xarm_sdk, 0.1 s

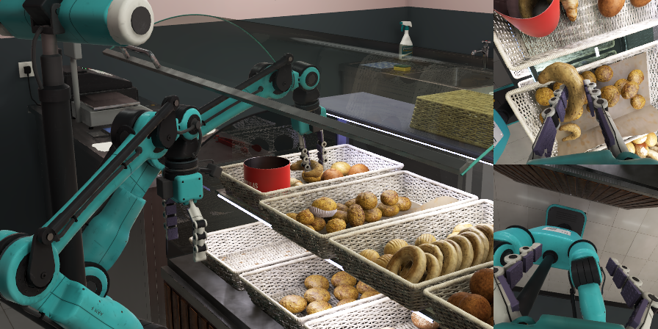R 171 -109 156, 0 0 -100, 0 -100 0, 116. L 710 235 155, 20 9 -98, 98 -9 19, 31. Camera -374 -1355 725, 46 84 -28, 87 -49 -2
right.set_servo_cartesian([170.6, -108.7, 156.3, -179.9, 0.1, 0.0])
right.set_gripper_position(850)
left.set_servo_cartesian([710.0, 234.9, 154.5, 168.8, -6.3, 85.8])
left.set_gripper_position(226)

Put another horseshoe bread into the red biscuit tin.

right.set_servo_cartesian([170.6, -108.7, 156.3, -180.0, 0.0, 0.0])
left.set_servo_cartesian([712.6, 308.0, 157.8, 167.5, -8.8, 85.9])
left.set_gripper_position(219)
